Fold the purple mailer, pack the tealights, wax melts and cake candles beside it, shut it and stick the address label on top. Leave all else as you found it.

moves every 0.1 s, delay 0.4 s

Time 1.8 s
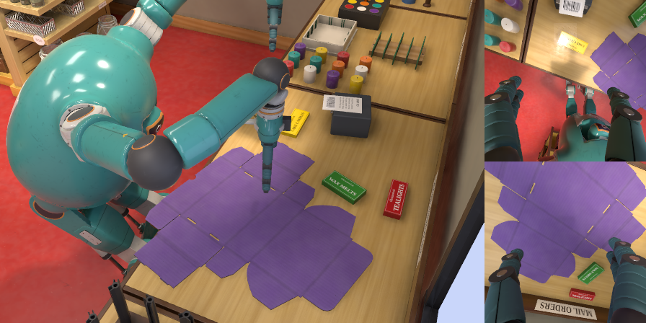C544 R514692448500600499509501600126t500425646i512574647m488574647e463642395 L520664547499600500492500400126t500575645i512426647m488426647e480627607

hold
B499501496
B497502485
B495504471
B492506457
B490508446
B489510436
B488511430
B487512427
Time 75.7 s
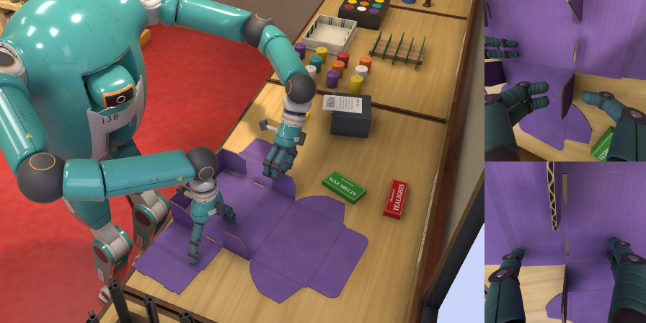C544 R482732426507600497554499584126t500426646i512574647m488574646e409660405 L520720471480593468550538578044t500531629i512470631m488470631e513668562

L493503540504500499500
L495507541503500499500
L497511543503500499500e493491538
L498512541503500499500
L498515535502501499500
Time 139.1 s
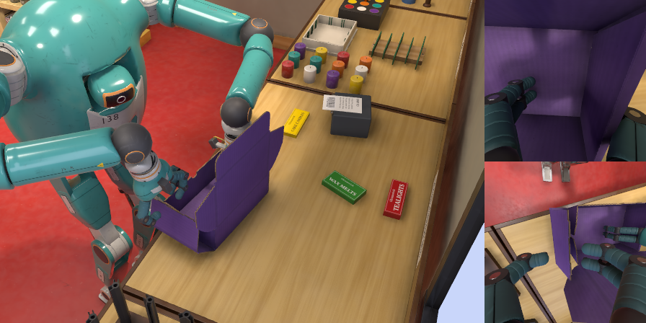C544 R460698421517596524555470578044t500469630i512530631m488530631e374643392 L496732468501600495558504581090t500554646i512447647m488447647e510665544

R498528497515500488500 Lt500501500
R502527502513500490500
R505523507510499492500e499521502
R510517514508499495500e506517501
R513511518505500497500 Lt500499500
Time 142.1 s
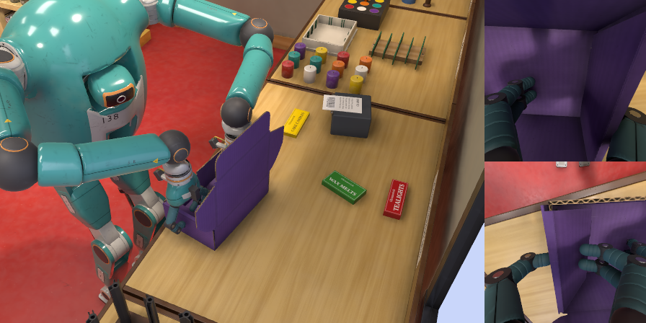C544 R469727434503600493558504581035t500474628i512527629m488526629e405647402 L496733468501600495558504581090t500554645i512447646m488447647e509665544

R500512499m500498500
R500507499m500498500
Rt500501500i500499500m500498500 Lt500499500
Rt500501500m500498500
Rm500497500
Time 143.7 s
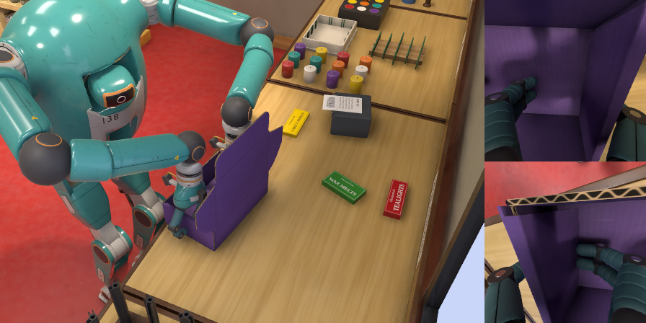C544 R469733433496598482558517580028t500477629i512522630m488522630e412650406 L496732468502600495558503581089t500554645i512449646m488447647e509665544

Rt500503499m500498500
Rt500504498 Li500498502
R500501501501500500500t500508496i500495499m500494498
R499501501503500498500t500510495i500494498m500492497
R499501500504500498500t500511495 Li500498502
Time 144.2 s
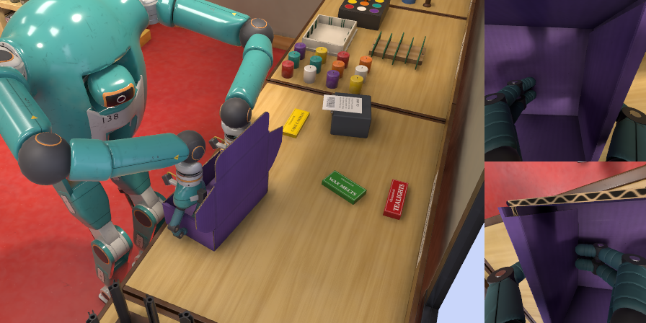C544 R469733433496598482558517580027t500477629i512522630m488521630e412650406 L496732468502600496558502582090t500554645i512448645m488447646e509665544

R499500500504500498500i500493498m500492497
R499500500504500498500t500510495i500493497m500491496 Li500498502
R499500500503500498500t500510495i500492497m500490496
R499501500t500511495i500492497 Li500497502
R499500500501500499500
R499500500t500511495i500492497m500490496 Li500497502
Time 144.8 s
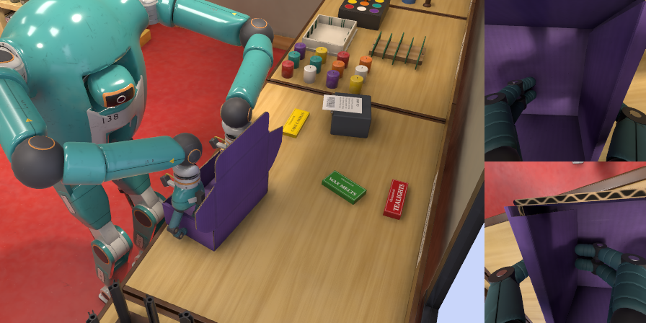C544 R468733433500599488558510581024t500480628i512520630m488520630e408651403 L496732468501600496558502582090t500554645i512448646m488447646e509665544

Rt500511495i500492497m500490496
R500500501t500511495i500491497m500489496
R500500501t500511495i500492497
Rt500511495i500492497m500490496
Rt500511495m500491496
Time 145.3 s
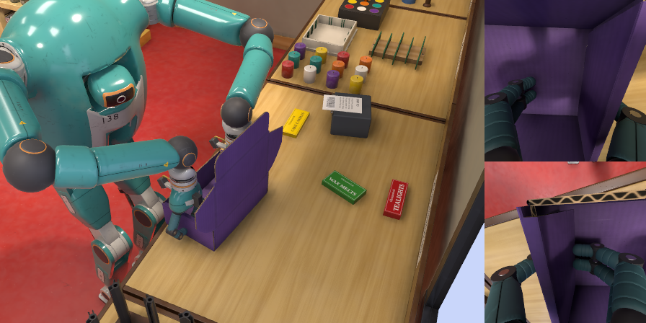C544 R468733432502600491558506581017t500483627i512517629m488517629e406651402 L497732468501600496558503581090t500554645i512448647m488447646e509665544

Rt500511495i500493497m500491496 Li500496501
Rt500511495
Rt500512495i500494498m500492497
Li500495501
Rm500492496
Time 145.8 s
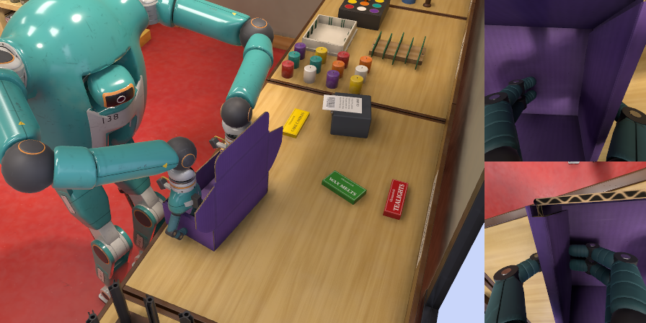C544 R467733432502600490559507581007t500487627i512511628m488511629e406651402 L496732468501600496558503581089t500554645i512448647m488447646e509665544

Rt500512494
Li500495501
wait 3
Li500494501
hold
hold
R502501503
R501501503
R501502502497500502500
R501503502495500504500
R501505502493500505500 Li500494500
R501506502493500505500
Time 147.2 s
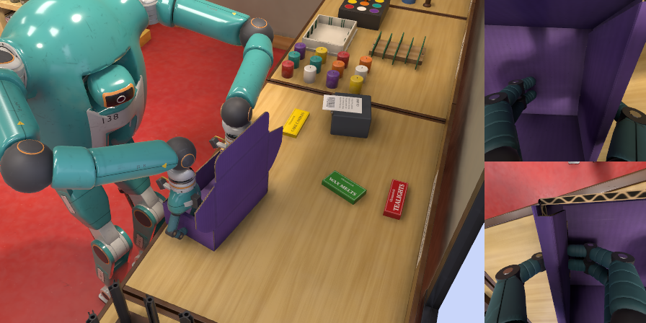C544 R467733432502600491558507581005t500488628i512510629m488510629e405651402 L497732468501600496558502581090t500554645i512447647m488447646e509665544

R501507502492501505500
R501508502492501505500
R501508501495500504500
hold
hold
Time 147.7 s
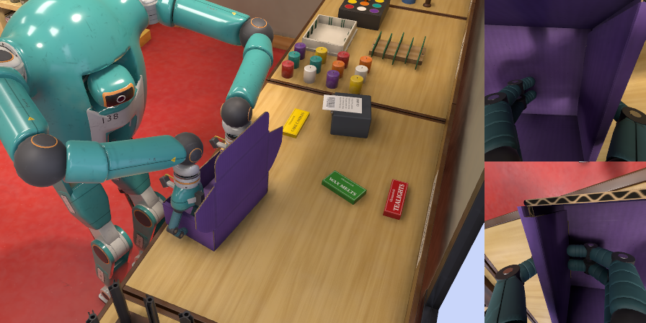C544 R467733432494598479558520579006t500487628i512510628m488510628e412650406 L497732469502600496558502582090t500554645i512447646m488447646e509665544

R500507501504500498500t500512493m500493497
R500506501507500496500t500511494i500496499m500494498 Li500495501
R500506501505500497500t500509496i500497500m500495499
R501506501502500499500t500508497i500498500m500496499
Rt500507497
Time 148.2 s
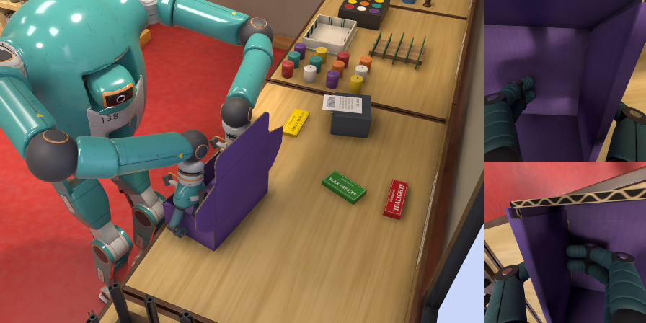C544 R467734432493597477557523579006t500486628i512509627m488510628e413651407 L497732469502600496558502582090t500554645i512446646m488447646e509665544

Ri500499500
Rt500506498m500497499
hold
hold
hold
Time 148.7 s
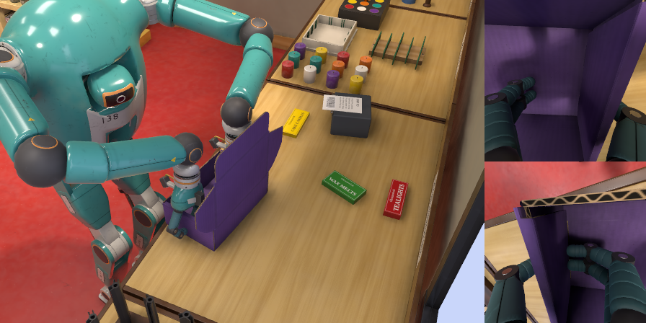C544 R467734432496598482558517580006t500487628i512510628m488510628e410651405 L497732469502600496558502582090t500554645i512447646m488447646e509665544

R500505501502500500500t500504499m500498500 L498503501
R500505501504500498500t500501500m500499500 L498496501
R500504501505500497500t500499500i500501500m500501500 L499486500i500497501
R500501501505500497500t500498500i500502500m500502500 L500477499i500502500
R500500501506499496500t500497500i500504500m500504500 L500474500i500504499
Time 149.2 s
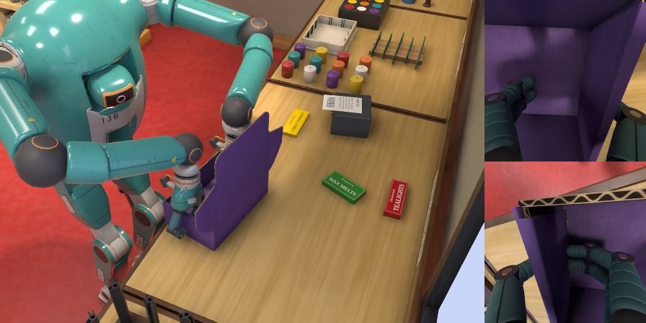C544 R467734432497598483558516580006t500486628i512510628m488510628e410651405 L497732469502600497558502582091t500554645i512445647m488447646e509665544

R500500501507499495500t500496500i500505500m500505500 L500474500i500505499
R499498500507500496500t500488501i500513501m500513501 L500474500
R499496499506500497500t500490502i500512502m500512502 L500475500i500501500
R499495499504500498500i500510502m500510502e493495496 L500475500
R500491500t500497501 L500477500
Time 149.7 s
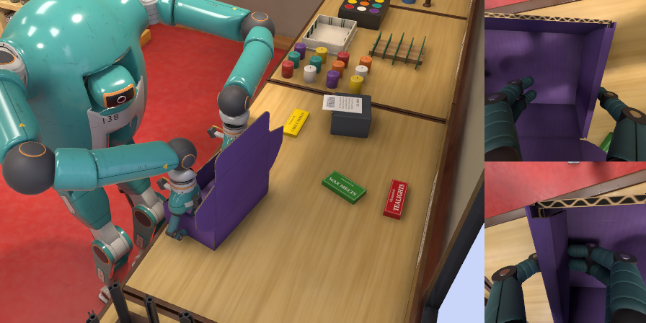C544 R468734432504600493558503582013t500483628i512513628m488513628e404652401 L496720469504600498558499581090t500554645i512446647m488447646e510659543

R500482500 L500486500
R500474499i500501501
R500472499t500500499
R499473498
R498479492499500501500
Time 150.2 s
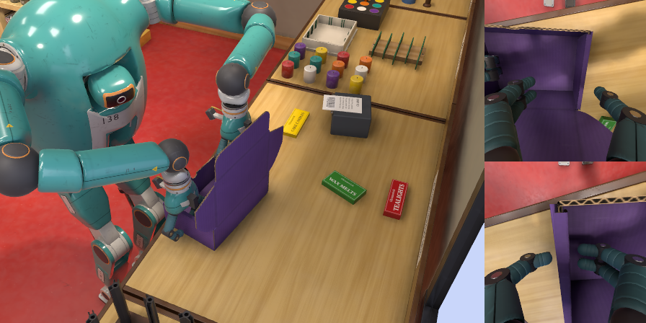C544 R467728432508600499558496581035t500473630i512525630m488525630e400648399 L496708469504600499558499581090t500554645i512447647m488447646e511652543

R497487487498500501500
R496496485498500502500
R496502485
R497508491
R498511497
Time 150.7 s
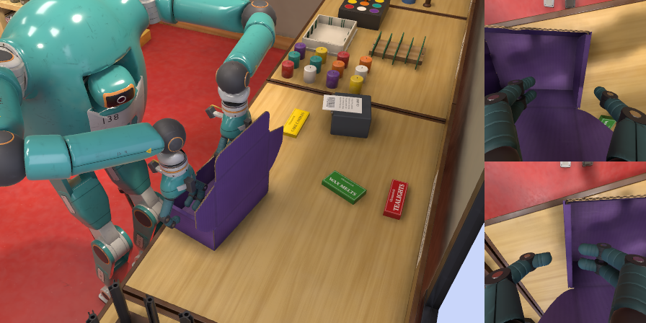C544 R467715429507600497558498581036t500473629i512526631m488525630e397642398 L496708469503600499558499581090t500554645i512447647m488447646e511652543

R499511500
R500510500i500501501
R499511499499500501500e504501502
R499511499i500503503m500502501
R499511498i500503504m500503502
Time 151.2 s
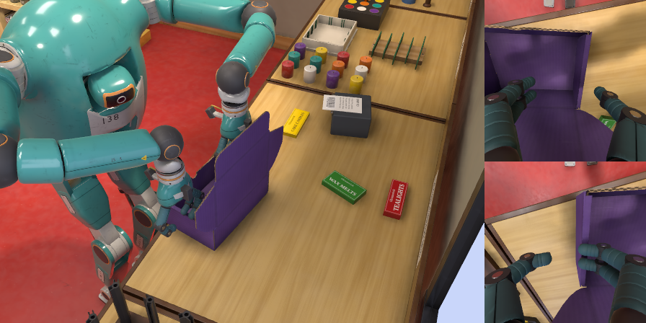C544 R465717425507600497558499582035t500473629i512525629m488525630e395643397 L496708469504600499558499581090t500554645i512447647m488447646e510652543

Ri500504505
Rm500504504
Ri500505506
Ri500505507m500504504
Ri500506507m500504504
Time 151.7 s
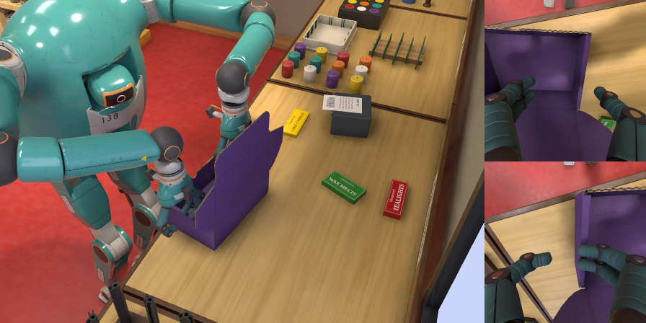C544 R466718425507600497558498582034t500473629i512524627m488524629e395642397 L496708469503600499558499581090t500554645i512447647m488447646e510652543

Ri500506507m500505504 L502499499
Ri500506507 L503499498
Ri500507507 L502499498
Ri500507507
Rm500505503
R499512499i500507507
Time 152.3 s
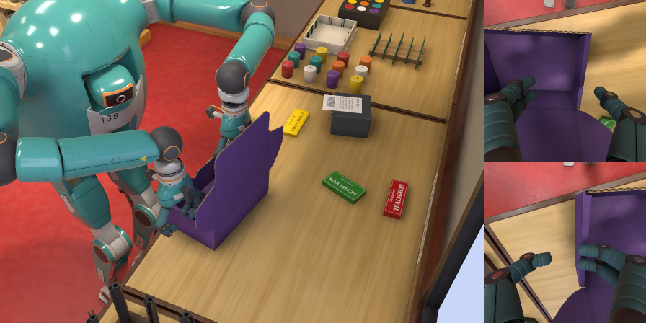C544 R466717425507600498558498582035t500473629i512525629m488525630e395642397 L496708469503600499558499581090t500554645i512447647m488447646e510652543

R499509499m500505503
R499503499i500508507
R499496499i500508508
R500487500i500507506
R501481501m500498498
R500479500i500497497m500497498
R500484500i500494494
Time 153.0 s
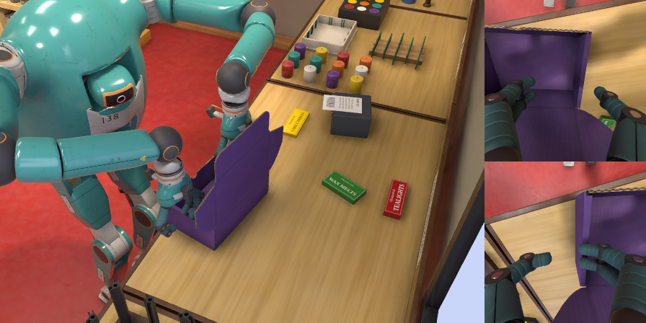C544 R465716425506600497558498582038t500473629i512526632m488528633e395642397 L496708469503600499558499581090t500554645i512447647m488447646e510652543

R500493500m500498499
hold
hold
hold
Ri500500499
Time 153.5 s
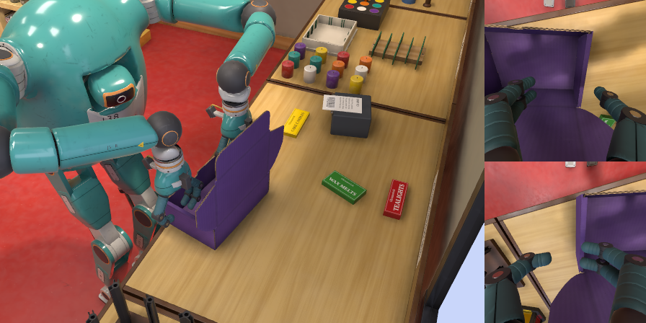C544 R465707425506600496558500582038t500473629i512528633m488527631e394637398 L496707469504600499558499581090t500554645i512447647m488447646e510652543

hold
hold
R499501500
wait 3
Lt500501500i500499500m500499500
Lt500507501i500494501m500494501
Lt500511502i500489501m500489501
Lt500518500i500487501m500487501
Lt500513500i500486500m500486500
Li500490499m500489499
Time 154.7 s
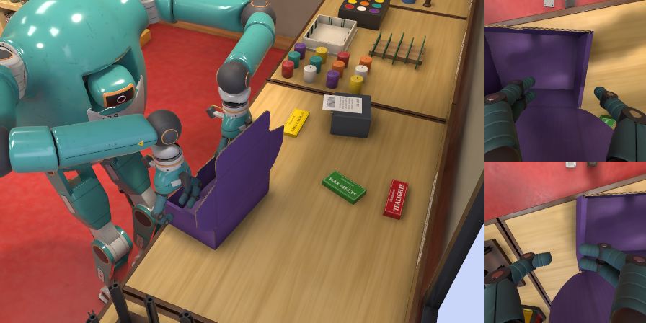C544 R465707425506600496558500582036t500473629i512526630m488526631e394637398 L497708469503600499558499581091t500554645i512446647m488446647e510652543

Lt500504499i500494499m500494499
hold
hold
Rt500498503i500502503m500501502
Rt500489511i500512511m500511510
